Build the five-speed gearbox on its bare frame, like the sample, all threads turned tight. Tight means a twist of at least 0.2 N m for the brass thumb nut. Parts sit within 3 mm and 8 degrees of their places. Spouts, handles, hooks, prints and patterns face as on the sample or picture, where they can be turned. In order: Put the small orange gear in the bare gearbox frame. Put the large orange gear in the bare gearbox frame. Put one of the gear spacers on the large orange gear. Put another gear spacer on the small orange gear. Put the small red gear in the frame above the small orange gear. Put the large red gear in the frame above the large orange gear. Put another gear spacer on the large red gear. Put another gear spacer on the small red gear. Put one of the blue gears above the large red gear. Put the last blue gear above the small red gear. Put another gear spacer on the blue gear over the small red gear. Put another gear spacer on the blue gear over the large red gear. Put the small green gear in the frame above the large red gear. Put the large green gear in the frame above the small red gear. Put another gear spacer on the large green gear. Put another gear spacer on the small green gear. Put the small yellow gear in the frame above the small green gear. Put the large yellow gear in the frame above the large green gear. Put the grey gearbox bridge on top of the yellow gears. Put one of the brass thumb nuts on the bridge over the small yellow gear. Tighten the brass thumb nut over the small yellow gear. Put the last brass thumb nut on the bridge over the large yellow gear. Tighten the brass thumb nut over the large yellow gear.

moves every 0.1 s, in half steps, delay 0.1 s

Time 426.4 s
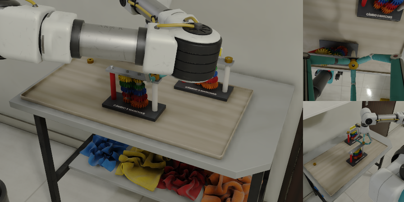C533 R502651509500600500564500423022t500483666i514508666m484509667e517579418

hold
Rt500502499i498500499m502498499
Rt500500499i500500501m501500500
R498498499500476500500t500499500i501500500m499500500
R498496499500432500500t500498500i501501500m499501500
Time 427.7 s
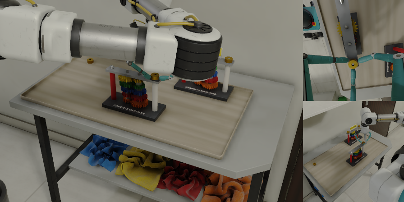C533 R502651509500600500586500551032t500477667i519511667m480511668e517578418

R496496499500354500500
R497496501500352500500
R496496501501352498500e501494498
R498498499501352498500
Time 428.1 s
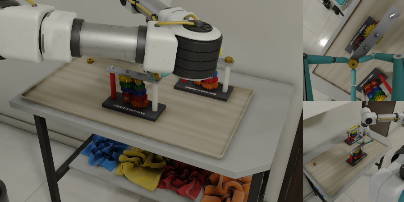C533 R502651509500600500520500598033t500477667i519512668m480512668e518577418

R498498499500354500500
R498498499500354500500
R496498499500354500500
R496498499500352500500e501494498
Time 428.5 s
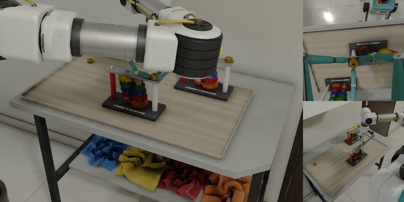C533 R502651509500600500442500581033t500477667i519512668m480512668e518577418

R496496499500352500500
R497496501500352500500
R498496499500354500500
R498498499501354498500
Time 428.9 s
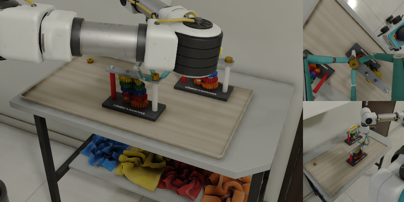C533 R502651509500600500401500512033t500477667i519512668m480512668e518576418

R498498499501354498500e500496494
R496498499501352498500
R498496499500352500500
R496498499500352500500
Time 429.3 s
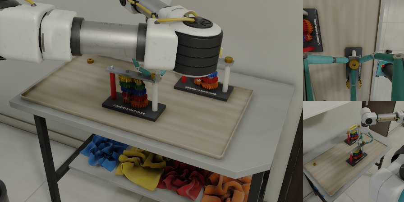C533 R502651509500600500424500435033t500477667i519512668m480512668e518576418

R498500499500354500500e500494500
R496500499500354500500
R498498499500378500500
R498498499500422500500
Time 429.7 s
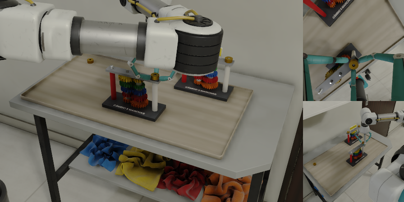C533 R502651509500600500496500400033t500477667i519512668m480512668e518575418

hold
hold
hold
hold
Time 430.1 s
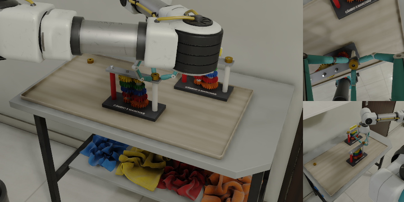C533 R502651509500600500520500402033t500477667i519512668m480512668e518575418

Rt500502500i498498500m503499500
Rt500505500i496497500m504497500
Rm504497500
R496498501500508500500t500502499i497499498m502498498
R496498501500546500500t500503498i496498497m505497497
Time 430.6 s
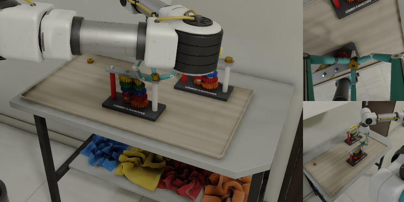C533 R502651509500600500520500402025t500482667i516509668m483510668e518575418

R497498501500588500500t500502498
R497496501501624498500t500503498i496498497m505497497
R498496499501638498500i495498497m505496497e499500496
R498496499500644500500t500503498i494497497
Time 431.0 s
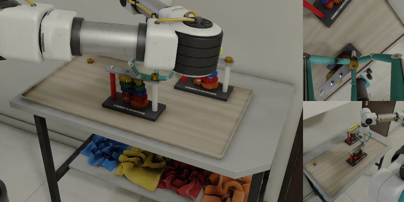C533 R502651509500600500472500404023t500483666i515508666m485510667e518576418

R497496501500646500500i493497497m506495497
R497496501500648500500t500504498i492496496m507494496
R497496501500648500500
R497496501500648500500i492497496e501500498
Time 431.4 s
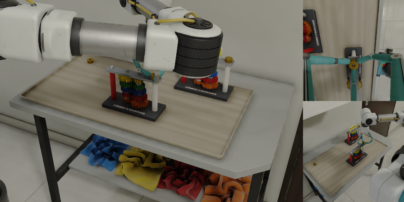C533 R502651509500600500411500455022t500483665i515508666m485510666e518576418

R497496501500646500500
R497496501500646500500
R497496501500646500500
R497496501500648500500
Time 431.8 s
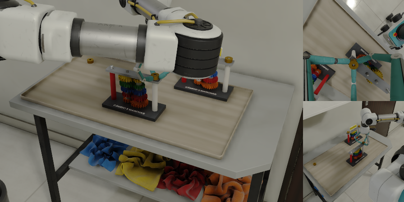C533 R502652509500600501406500535021t500483665i516508666m485509666e518576418

R499496502500648500500e500500500
R499496502499648502500
R499496502499648502500
R499496502499648502500
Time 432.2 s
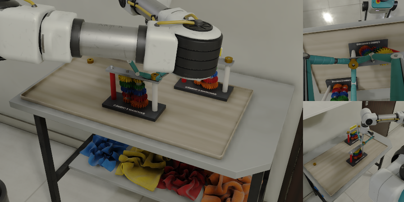C533 R502652509500600501463499593021t500483666i516508666m486509666e518577418

R497496501500646500500
R497496501500646500500e499498502
R498496499500646500500
R498496499500648500500
